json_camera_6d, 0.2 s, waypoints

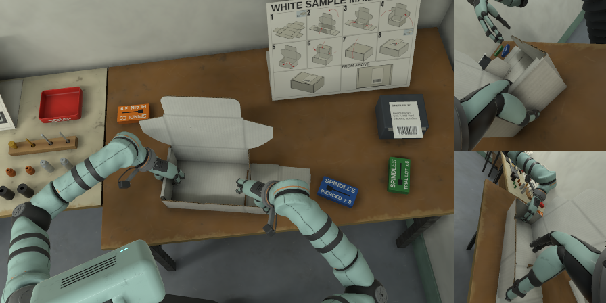R 66 125 1140, 5 40 92, -77 -57 29, 81, tips 13 -11 103, 17 85 105, 4 81 106. L -164 86 1277, 2 42 91, -100 -5 4, 5, tips 14 -33 103, 18 -50 104, 4 -51 102. Base. Camera 1189, -9 -43 -90
{"right": {"position": [0.066, 0.125, 1.140], "rotation": [-0.641, 0.716, -0.276, -0.766, -0.573, 0.293], "gripper": 0.081, "thumb": [0.013, -0.011, 0.103], "index": [0.017, 0.085, 0.105], "middle": [0.004, 0.081, 0.106]}, "left": {"position": [-0.164, 0.086, 1.277], "rotation": [-0.064, 0.905, -0.422, -0.998, -0.051, 0.043], "gripper": 0.005, "thumb": [0.014, -0.033, 0.103], "index": [0.018, -0.050, 0.104], "middle": [0.004, -0.051, 0.102]}, "base": [0.000, 0.000, 0.000]}

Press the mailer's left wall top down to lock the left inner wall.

{"right": {"position": [0.066, 0.124, 1.141], "rotation": [-0.641, 0.716, -0.277, -0.766, -0.573, 0.293], "gripper": 0.081, "thumb": [0.013, -0.011, 0.103], "index": [0.017, 0.089, 0.104], "middle": [0.004, 0.089, 0.105]}, "left": {"position": [-0.164, 0.087, 1.280], "rotation": [-0.064, 0.903, -0.424, -0.998, -0.050, 0.045], "gripper": 0.000, "thumb": [0.014, -0.043, 0.100], "index": [0.017, -0.046, 0.102], "middle": [0.004, -0.048, 0.101]}, "base": [0.000, 0.000, 0.000]}
